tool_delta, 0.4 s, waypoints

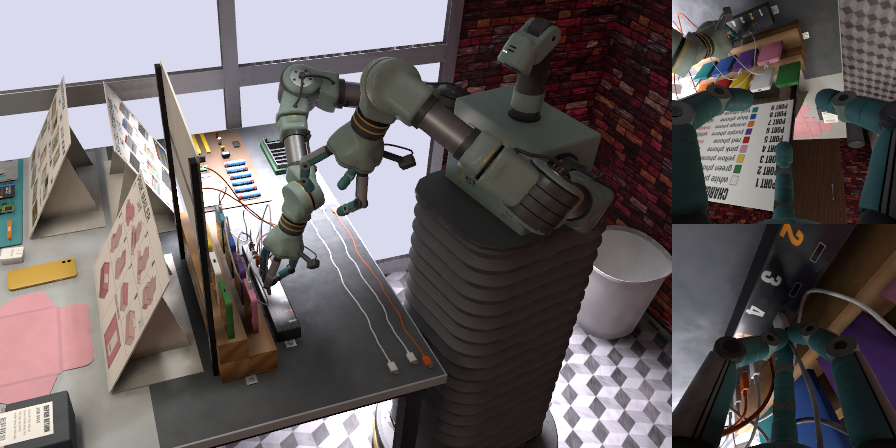R -124 1046 1210, -32 94 -10, -89 -34 -30, 0, tips 0 -4 145, 10 6 148, -6 4 148. L 11 656 989, -35 93 12, 45 29 -84, 62, tips 0 39 141, 34 -19 141, -34 -20 141. Base. Camera 1116, 2 59 81, 100 -3 0

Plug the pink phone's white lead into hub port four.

R500493511501500500500t500505497i487492493m512492493 L499500501500500500501t500500500i501499500m500500500 B500500500
